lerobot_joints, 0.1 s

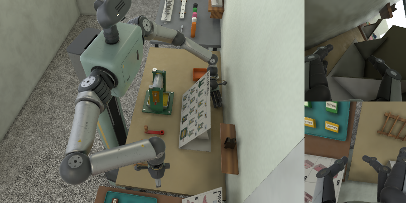R joints 109 73 -121 125 -76 -3 22, 391 -369 198, 0 0 -100, -46 89 0, 36, tips 0 -28 145, 23 102 129, 0 26 147, -23 102 129. L joints 30 49 -48 58 -54 51 152, 539 254 90, 26 -93 -25, -51 -35 78, 119, tips 0 44 143, 23 -62 147, 0 -93 137, -23 -81 144. Torso joints 797. Base. Camera 559 -731 1277, -26 57 -78, 93 36 -5
{"right_j1.pos": 108.7, "right_j2.pos": 73.0, "right_j3.pos": -121.2, "right_j4.pos": 124.6, "right_j5.pos": -76.1, "right_j6.pos": -3.2, "right_j7.pos": 22.2, "right_grip.pos": 29, "right_thumb_x.pos": 0.0, "right_thumb_y.pos": -27.7, "right_thumb_z.pos": 145.1, "right_index_x.pos": 23.0, "right_index_y.pos": 102.4, "right_index_z.pos": 129.3, "right_middle_x.pos": 0.0, "right_middle_y.pos": 26.0, "right_middle_z.pos": 146.9, "right_ring_x.pos": -23.0, "right_ring_y.pos": 102.4, "right_ring_z.pos": 129.3, "left_j1.pos": 30.4, "left_j2.pos": 48.6, "left_j3.pos": -48.3, "left_j4.pos": 58.3, "left_j5.pos": -54.5, "left_j6.pos": 51.0, "left_j7.pos": 151.5, "left_grip.pos": 94, "left_thumb_x.pos": 0.0, "left_thumb_y.pos": 43.6, "left_thumb_z.pos": 143.2, "left_index_x.pos": 23.0, "left_index_y.pos": -62.3, "left_index_z.pos": 146.8, "left_middle_x.pos": 0.0, "left_middle_y.pos": -93.3, "left_middle_z.pos": 136.7, "left_ring_x.pos": -23.0, "left_ring_y.pos": -80.9, "left_ring_z.pos": 143.6, "t1.pos": 797.1, "forward.pos": 0.0, "left.pos": 0.0, "turn_left.pos": 0.0}

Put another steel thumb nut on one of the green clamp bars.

{"right_j1.pos": 108.7, "right_j2.pos": 73.0, "right_j3.pos": -121.2, "right_j4.pos": 124.5, "right_j5.pos": -76.1, "right_j6.pos": -3.2, "right_j7.pos": 22.2, "right_grip.pos": 29, "right_thumb_x.pos": 0.0, "right_thumb_y.pos": -27.8, "right_thumb_z.pos": 144.5, "right_index_x.pos": 23.0, "right_index_y.pos": 102.4, "right_index_z.pos": 129.4, "right_middle_x.pos": 0.0, "right_middle_y.pos": 26.0, "right_middle_z.pos": 146.3, "right_ring_x.pos": -23.0, "right_ring_y.pos": 102.3, "right_ring_z.pos": 129.6, "left_j1.pos": 31.5, "left_j2.pos": 49.2, "left_j3.pos": -50.0, "left_j4.pos": 56.4, "left_j5.pos": -55.3, "left_j6.pos": 53.1, "left_j7.pos": 150.4, "left_grip.pos": 95, "left_thumb_x.pos": 0.0, "left_thumb_y.pos": 43.9, "left_thumb_z.pos": 143.3, "left_index_x.pos": 23.0, "left_index_y.pos": -62.3, "left_index_z.pos": 146.8, "left_middle_x.pos": 0.0, "left_middle_y.pos": -94.2, "left_middle_z.pos": 136.0, "left_ring_x.pos": -23.0, "left_ring_y.pos": -84.0, "left_ring_z.pos": 142.0, "t1.pos": 796.9, "forward.pos": -0.1, "left.pos": 0.0, "turn_left.pos": 0.0}
